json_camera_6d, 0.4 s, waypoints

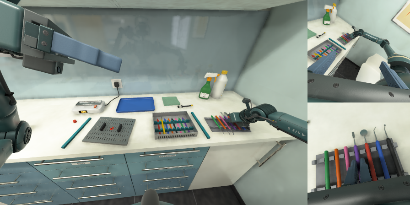R 460 113 627, 0 34 94, 100 0 0, 8. L -80 -72 199, 88 22 42, 36 27 -89, 110. Base. Head -1 34. Camera 468, 0 -83 -55
{"right": {"position": [0.460, 0.113, 0.627], "rotation": [0.002, -0.939, 0.343, 1.000, 0.000, -0.004], "gripper": 0.008}, "left": {"position": [-0.080, -0.072, 0.199], "rotation": [0.310, -0.936, -0.165, 0.356, 0.275, -0.893], "gripper": 0.110}, "base": [0.000, 0.000, 0.000], "head": [-0.026, 0.587]}

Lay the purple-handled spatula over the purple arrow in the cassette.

{"right": {"position": [0.429, 0.072, 0.598], "rotation": [-0.002, -0.938, 0.346, 1.000, -0.002, -0.001], "gripper": 0.000}, "left": {"position": [-0.080, -0.072, 0.199], "rotation": [0.310, -0.936, -0.165, 0.356, 0.275, -0.893], "gripper": 0.110}, "base": [0.000, 0.000, 0.000], "head": [-0.023, 0.585]}
